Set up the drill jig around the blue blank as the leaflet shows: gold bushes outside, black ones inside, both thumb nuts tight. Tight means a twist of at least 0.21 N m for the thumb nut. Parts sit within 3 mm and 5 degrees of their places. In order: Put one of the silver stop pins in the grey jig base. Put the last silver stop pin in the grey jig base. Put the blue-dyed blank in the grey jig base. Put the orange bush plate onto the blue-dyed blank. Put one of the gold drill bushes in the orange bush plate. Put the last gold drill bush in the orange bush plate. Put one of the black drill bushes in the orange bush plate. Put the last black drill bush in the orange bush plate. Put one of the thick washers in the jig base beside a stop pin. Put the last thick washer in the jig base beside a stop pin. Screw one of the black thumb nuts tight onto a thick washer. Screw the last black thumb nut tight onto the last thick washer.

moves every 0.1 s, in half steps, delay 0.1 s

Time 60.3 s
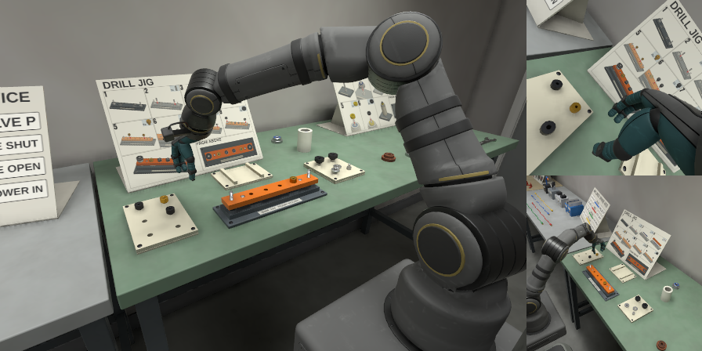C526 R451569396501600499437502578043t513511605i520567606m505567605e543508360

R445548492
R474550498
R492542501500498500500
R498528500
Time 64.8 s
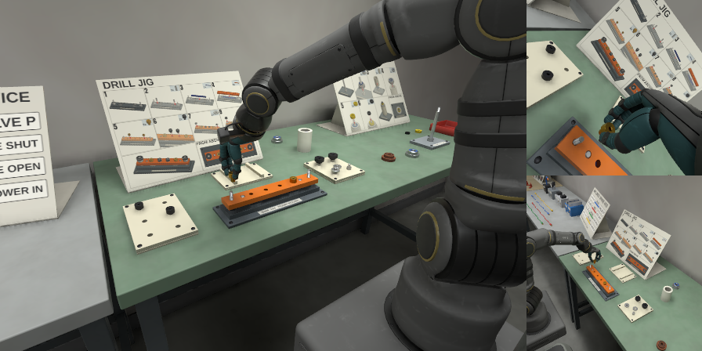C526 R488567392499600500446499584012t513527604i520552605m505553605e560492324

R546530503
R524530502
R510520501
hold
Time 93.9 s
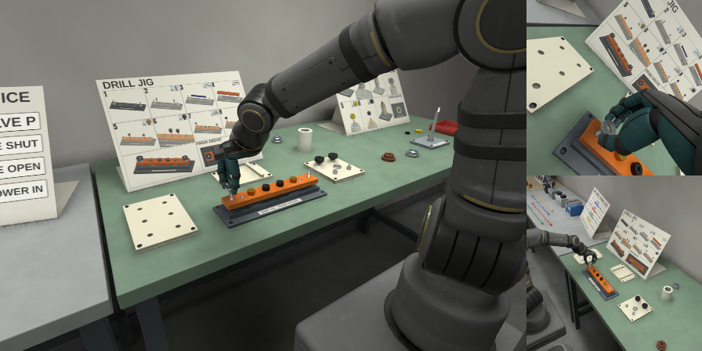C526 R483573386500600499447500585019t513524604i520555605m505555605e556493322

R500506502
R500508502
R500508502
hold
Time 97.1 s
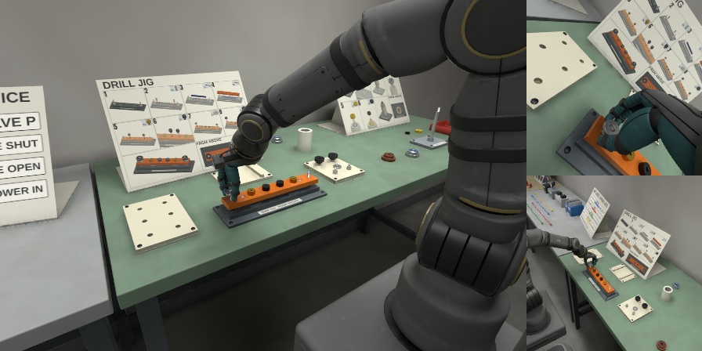C526 R483576386500600499447500585019t513523605i520555606m505555605e553494321

hold
hold
R500502502
R500504502
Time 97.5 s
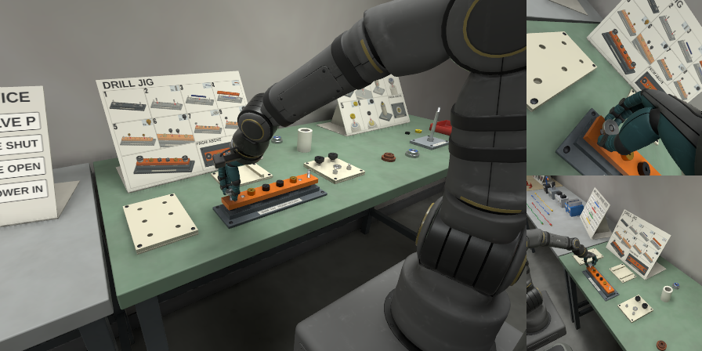C526 R483576386500600499447500585019t513523605i520555606m505555605e554494321

R500506502
R500506500
hold
hold
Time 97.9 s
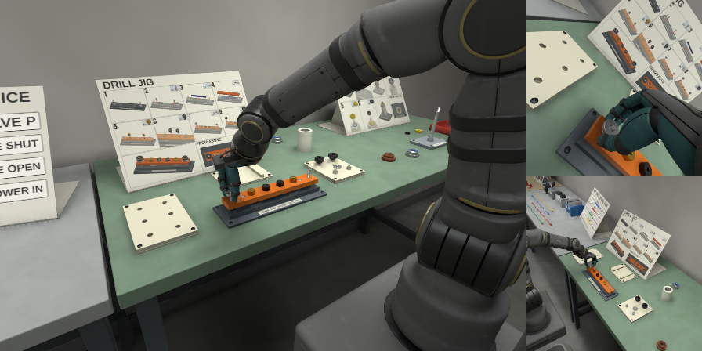C526 R483577386500600499447500585019t513523605i520555606m505555605e553494321

hold
R502500502t500498500i500502500m500502500
Rt500493500i500508500m500508500
Rt500487500i500513500m500513500
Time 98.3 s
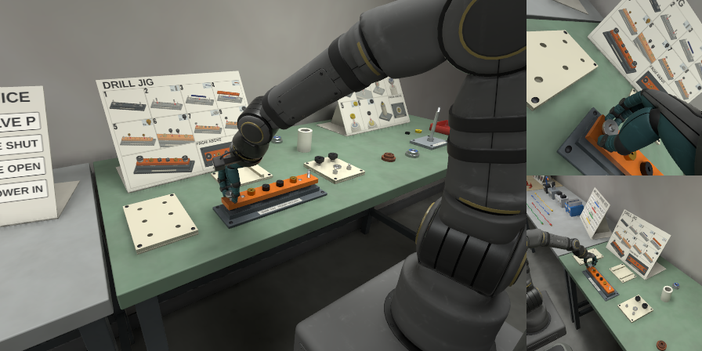C526 R483577386500600499447500585024t513521605i520557606m505558605e553494321

Rt500484500i500516500m500516500
Rt500482500i500517500m500517500
Rt500482500i500518500m500518500
Rt500483499i500516499m500517500
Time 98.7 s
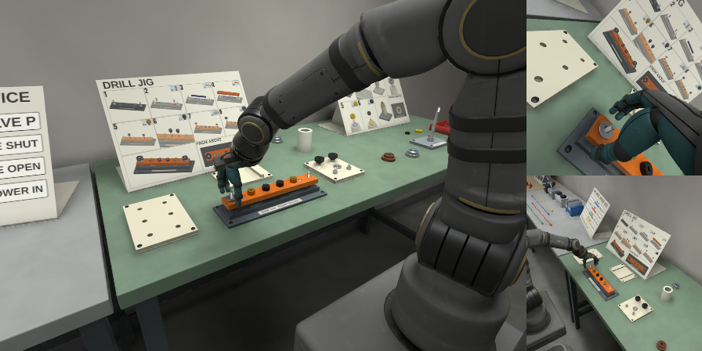C526 R483577386500600499447500585066t513500605i520579606m505579606e553494321

Ri500510498
hold
hold
hold
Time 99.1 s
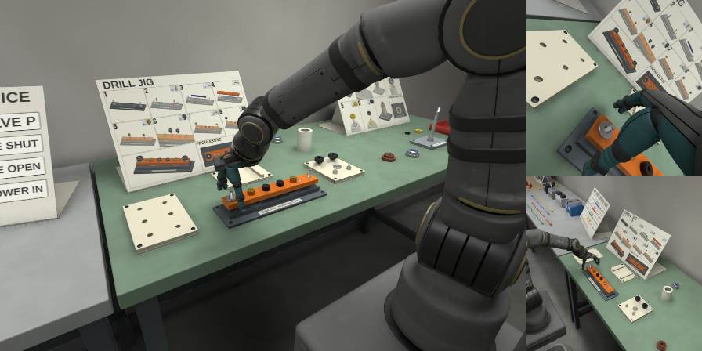C526 R483577386500600499447500585081t513490603i520588605m505590606e553494321

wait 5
R500498502
hold
R500496502
R500490502
R500482502
R500474502
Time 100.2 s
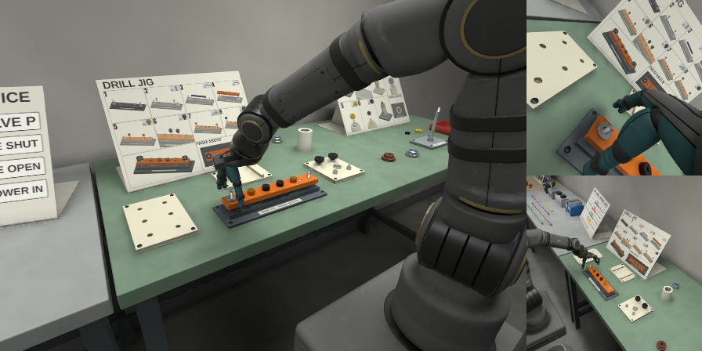C526 R483576386500600499447500585081t513490603i520588605m505590606e554494321

R500470500
R502472502
R502480502
R502488502
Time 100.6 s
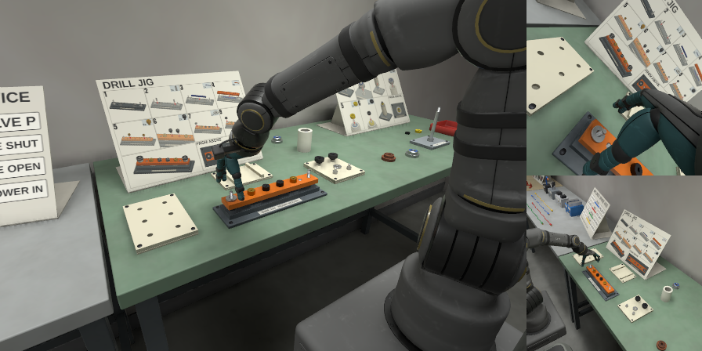C526 R483571386500600499447500585081t513490603i520588605m505590606e557493322

hold
hold
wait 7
Ri499501499m499491500
Ri496501499m499472494
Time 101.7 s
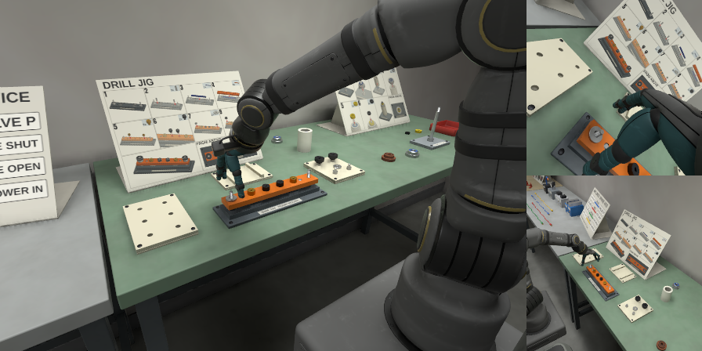C526 R483570386500600499447500585081t513490603i520588605m505589606e557493322

Ri494501499m499452473
Ri495503499m500459460
Rm501478466
Rm501494485
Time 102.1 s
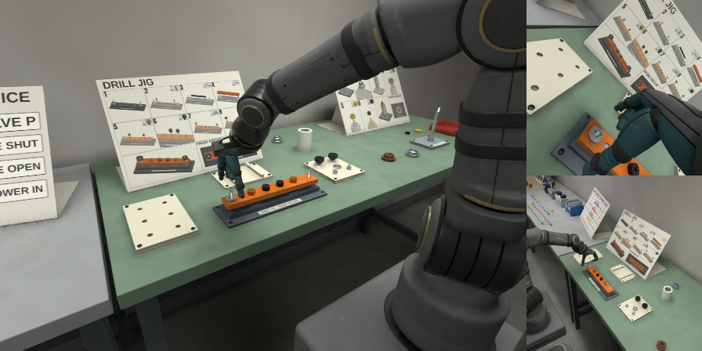C526 R483570386500600499447500585061t513490603i514587605m504539574e557493322

Rm501498494
Rm500500497
Rt500501501i499497501
R504494506t500509500i499490499m500500499
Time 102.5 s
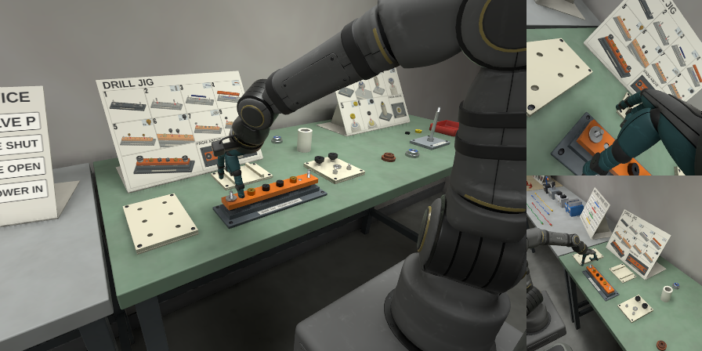C526 R483570386500600499447500585061t513490603i513589604m505537563e557493322

R511486509t500513495i499486493
R525484520t500515489i500489491
R540486533t500512487i501490488
R561492550t500511491i501490493
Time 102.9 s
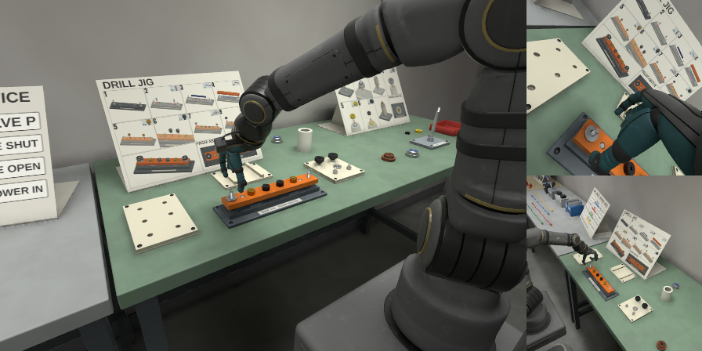C526 R485569388500600499447500585037t513505597i513573597m505536563e558493321

R577498565500498500500t500502499i500498499m500500499
R589500576t500503500i500498500m500500497
R598500582500496500500t500502499i500498499m499500500
R604500585t500505497i500494497m500500499
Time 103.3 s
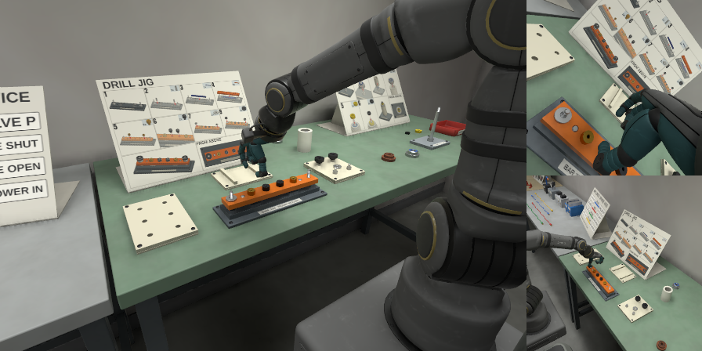C526 R498568399499600499446500584028t513511592i513567593m505537561e561492322

R606500587500496498500t501506498i501494498m500500497
R606500587t500500499i500499500m500500501
R606502587502496498500t500499500
R606500587502496500500m500500503
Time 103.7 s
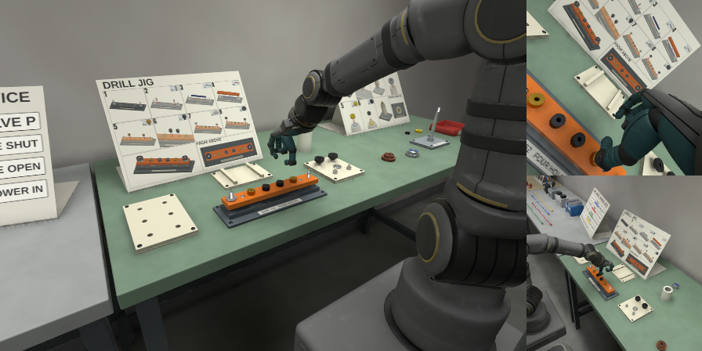C526 R518568415500600499445501583022t513515590i514563591m505536561e564492329

R606500587i500501500
R606500587500496500500i500501500
R604502585
R604502585500496498500
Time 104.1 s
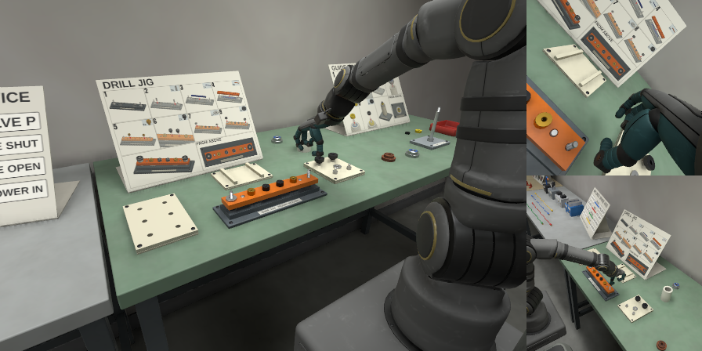C526 R534568428499600499443500582023t513515590i513564592m505536562e568494339

R604502585
R595514578502498500500
R581534567502498500500
R557554546502498500500e538528554
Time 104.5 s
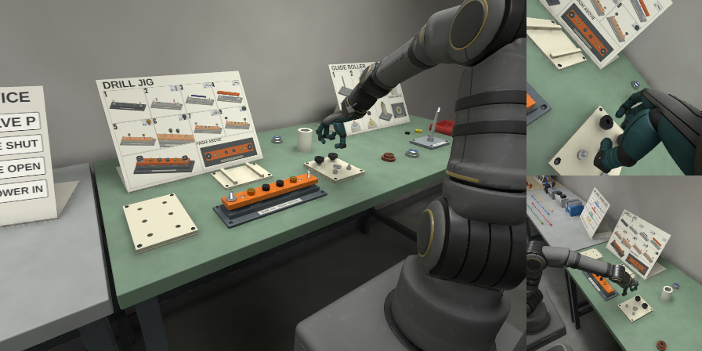C526 R552570444500600499441500581023t513515590i513564592m505536562e574498351

R532564526
R511560511
R500548502
R500530500
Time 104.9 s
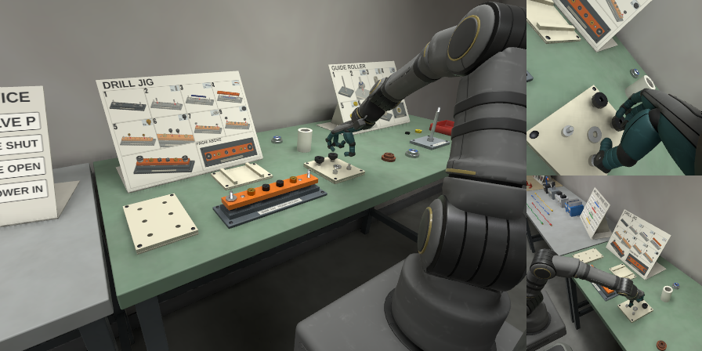C526 R556579447500600500440500580023t513515590i513564592m505536562e578501357

R500514500
hold
hold
hold
